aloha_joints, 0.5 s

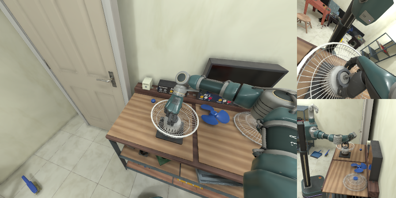R joints 94 53 -101 90 128 -92 -107, 460 -203 135, 1 0 -100, -79 62 0, 65, tips 15 7 125, 24 87 126, 7 86 125, -10 41 66, -21 39 59. Torso joints 717. Base. Camera 137 -16 595, 74 -10 -67, -14 -99 0
[1.636, 0.927, -1.764, 1.569, 2.225, -1.610, -1.875, 0.67, 0.015, 0.007, 0.125, 0.024, 0.087, 0.126, 0.007, 0.086, 0.125, -0.010, 0.041, 0.066, -0.021, 0.039, 0.059, 0.717, 0.000, 0.000, 0.000]

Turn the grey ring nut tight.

[1.690, 0.837, -1.827, 1.540, 2.189, -1.751, -2.127, 0.50, 0.015, 0.014, 0.125, 0.024, 0.077, 0.126, 0.007, 0.076, 0.125, -0.010, 0.041, 0.066, -0.021, 0.039, 0.059, 0.711, 0.000, 0.000, 0.000]
